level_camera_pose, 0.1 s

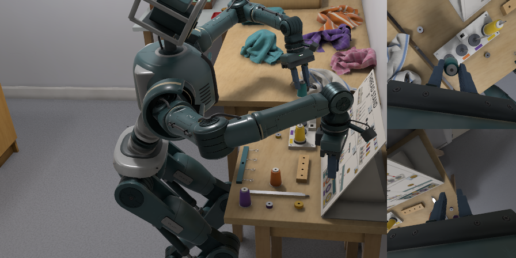R 282 818 1100, 1 100 0, -41 1 -91, 22. L 308 873 1695, 15 95 -26, -88 1 -47, 30. Base. Camera 1021, -5 52 86, 100 9 0
R571704525501600500459501409022 L577718674515595474412501453030 B500500500

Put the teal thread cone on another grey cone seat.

L577721674515595473412501453022
